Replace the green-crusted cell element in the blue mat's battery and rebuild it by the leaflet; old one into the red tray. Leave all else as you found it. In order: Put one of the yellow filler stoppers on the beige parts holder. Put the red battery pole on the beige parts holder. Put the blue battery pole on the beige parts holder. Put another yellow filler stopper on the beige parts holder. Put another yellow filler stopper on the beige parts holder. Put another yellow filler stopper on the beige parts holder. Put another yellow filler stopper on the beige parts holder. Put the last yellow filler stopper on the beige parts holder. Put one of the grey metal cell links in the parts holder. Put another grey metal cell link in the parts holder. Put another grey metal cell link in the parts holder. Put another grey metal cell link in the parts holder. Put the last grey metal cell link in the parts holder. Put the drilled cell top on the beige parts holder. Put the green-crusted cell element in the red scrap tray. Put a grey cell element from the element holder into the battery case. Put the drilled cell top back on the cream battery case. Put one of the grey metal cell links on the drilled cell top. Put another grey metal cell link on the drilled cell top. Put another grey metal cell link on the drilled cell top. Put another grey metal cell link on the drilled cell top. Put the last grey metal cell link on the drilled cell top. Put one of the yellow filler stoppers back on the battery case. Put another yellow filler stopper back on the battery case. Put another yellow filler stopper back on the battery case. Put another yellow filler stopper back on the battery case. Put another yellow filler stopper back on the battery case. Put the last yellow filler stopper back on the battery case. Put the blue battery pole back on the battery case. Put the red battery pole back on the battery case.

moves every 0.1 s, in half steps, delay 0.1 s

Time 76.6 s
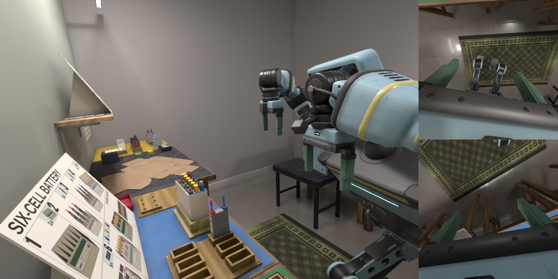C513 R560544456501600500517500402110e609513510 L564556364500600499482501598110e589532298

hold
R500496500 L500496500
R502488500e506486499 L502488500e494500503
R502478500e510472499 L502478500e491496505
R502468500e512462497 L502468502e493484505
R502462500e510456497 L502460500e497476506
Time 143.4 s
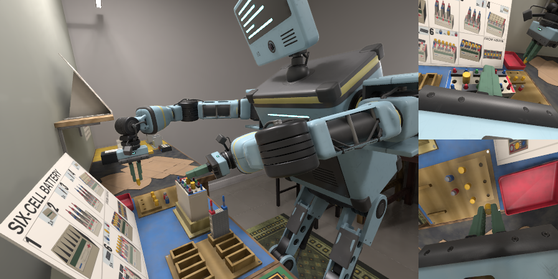C513 R421581436500600500411500454013e472517493 L474561403405521479478500598000e532526341

R498572500
R496540499
hold
hold
R498500498
hold
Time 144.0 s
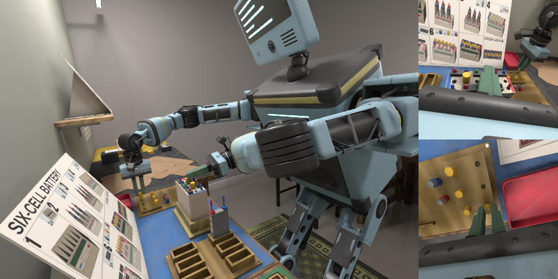C513 R421591436500600500411500454013e472522492 L474561403405521479478500598000e532526341

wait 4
R498508500
R498514500
R498518502
R498516502
R498510500
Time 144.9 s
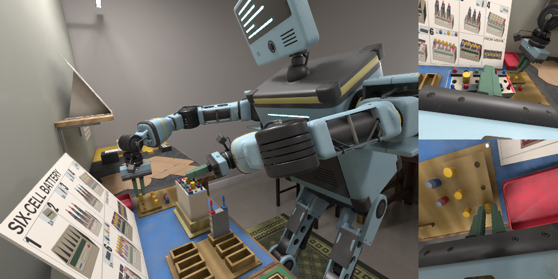C513 R421592436500600500411500454013e472523492 L474561403405521479478500598000e532526341

hold
hold
R498504500500500500511
hold
hold
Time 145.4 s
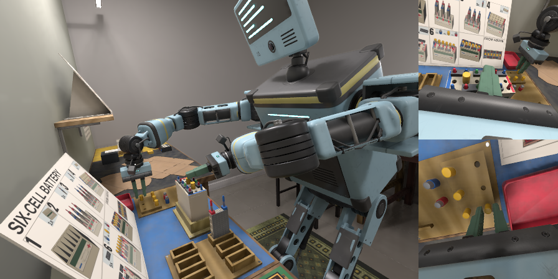C513 R421593436500600500411500454024e472523492 L474561403405521479478500598000e532526341

hold
R496484499
R498456500
R498426498
R500406498
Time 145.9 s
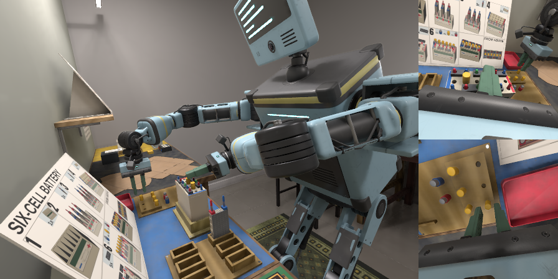C513 R421587436500600500411500454024e472521493 L474561403405521479478500598000e532526341

R507398493
R516398486e504446501
R532408475
R551424460
R567450450
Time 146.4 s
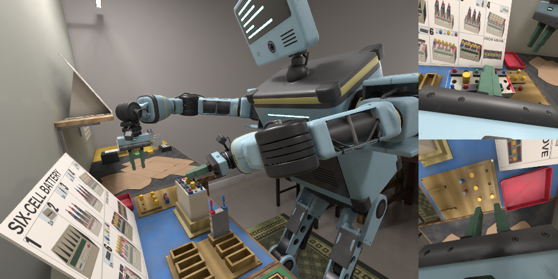C513 R427560432499600500411500454024e473508494 L474561403405521479478500598000e532527341

R576474442
R581492436
R586500435
R585502437e501488472
R586502435e502482464
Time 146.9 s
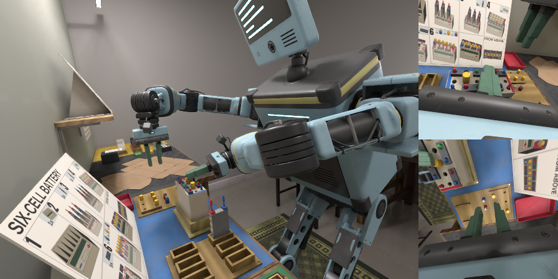C513 R449555416499600500411500454024e473504490 L474561403405521479478500598000e532527341

R583502437
R585504437
R585504437
R583510437
R565526448
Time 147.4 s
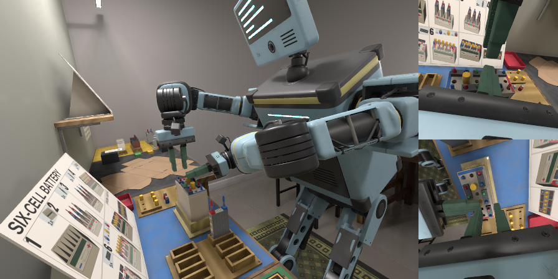C513 R473555399499600500411500454024e474500479 L474561403405521479478500598000e532527341

R537550470
R512556490
R500540498
R498520500500500500500
R498508500
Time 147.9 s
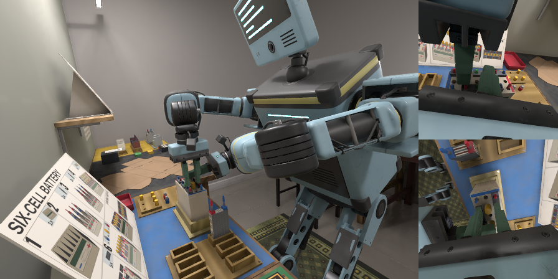C513 R481565394500600500411500454024e474505471 L474561403405521479478500598000e531527341

hold
hold
R496504499500500500477
hold
hold
hold
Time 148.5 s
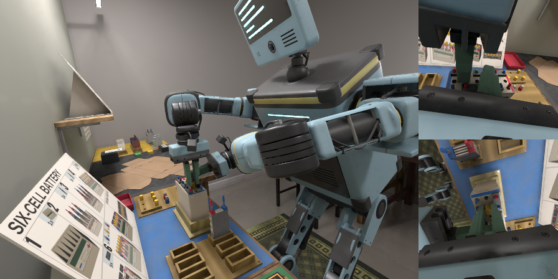C513 R481565394500600500411500454013e474505471 L474561403405521479478500598000e532527341

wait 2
R496496497
R496486497
R496478497
R496466497
R494442499e508466503
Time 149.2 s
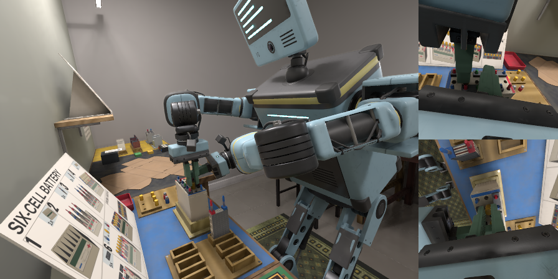C513 R481565394500600501411500454012e474505471 L474561403405521479478499598000e531527341

R489426504500500500500e509458506
R469448519
R440460535
R419472548
R410492554 L500524500
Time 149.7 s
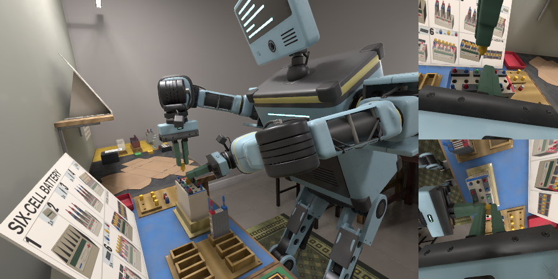C513 R472549398500600500411500455012e475498475 L474561403405521479478500598000e532526341

R406502556 L505506495
R406502556 L508490487
R408502556 L519486471
R410502554 L531490456e518486454
R412512555e499508516 L534498453e520488453
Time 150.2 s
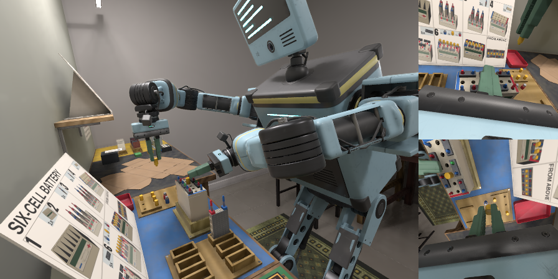C513 R447549413500600500411500455012e474501485 L477559399406525479479500598000e533525337

R414526553e498512512 L529500456e519492459
R424550544e497524508 L516500474
R442576535 L505502493
R460592524 L500500500
R478602513
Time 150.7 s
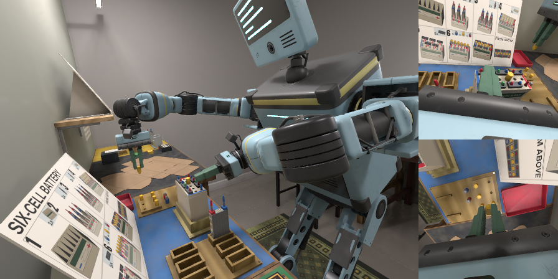C513 R427561425500600501411501455012e473506488 L482559392406526479479500598000e537523329

R489606504
R496606501
R500590500
R500568500
R500538500
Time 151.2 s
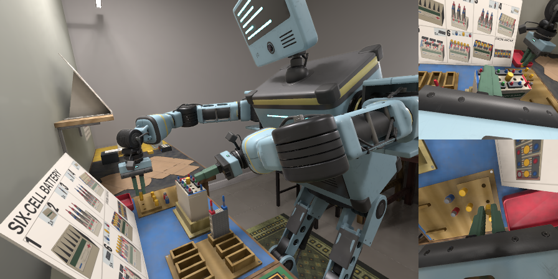C513 R425589426500600500411500454012e471521487 L482559392406526479479500598000e537523329

hold
hold
hold
R500500500500502500500
L500502500500500500540
R502506500 L500502500500500500540
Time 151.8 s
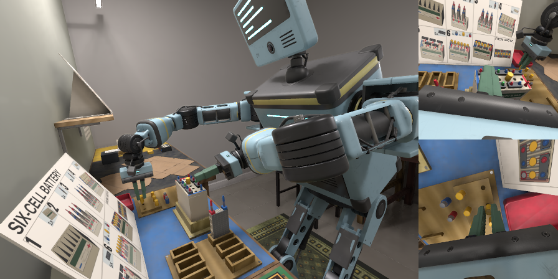C513 R425590426500600500411500455012e471522487 L482559392406526479479500598000e537523329

R504512501 L500500500500500500540
R504516503 L500500500500500500535
R502514502
R500508500
hold
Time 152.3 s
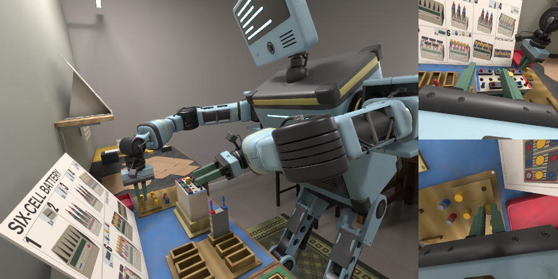C513 R426593426500600500411500455012e472523488 L482559392406526479479500598050e537523329

hold
hold
hold
R502502500
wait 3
R502502500500500500511
hold
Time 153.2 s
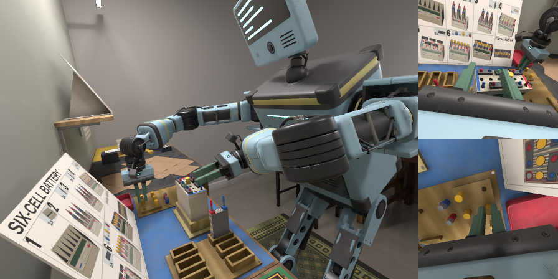C513 R426593426500600500411500455012e471523488 L482559392406526479479500598050e537523329

hold
hold
R500482500 L498508500
R500450500 L496522499
R504420499e501454506 L498530500
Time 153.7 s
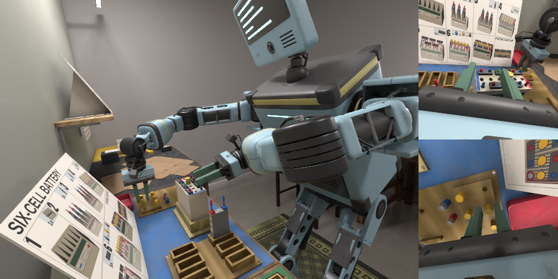C513 R426592426500600500411500455023e472523488 L482560391406526479479500598050e537524329

R513400496 L500524500
R529398486 L500518500
R548408477 L500518500
R568430469 L502520500500502498500
R586456459 L502526498
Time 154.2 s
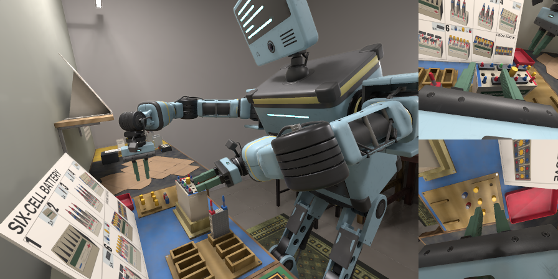C513 R432568424499600500411500455023e472510491 L482565391405524479478499598050e537527330

R595482455 L502528498
R597494453
R597502453e501488484
R599502451e501484472
R591504454
